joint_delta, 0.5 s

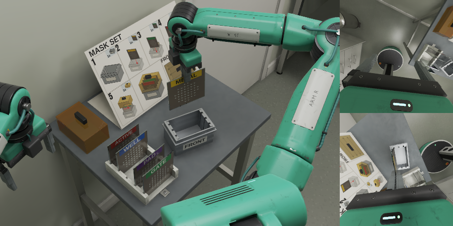R joints 0 119 3 106 -65 89 -42, 445 -534 1132, -4 -7 -100, -85 53 0, 2. L joints 113 11 -87 82 -68 100 -107, 561 -38 1188, 0 0 -100, 0 -100 0, 110. Torso joints 611. Base. Camera 26 244 1954, 35 -57 -74, -85 -53 1

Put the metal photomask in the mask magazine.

R492480473517465471514498 L500500500501500500500500 B500500500
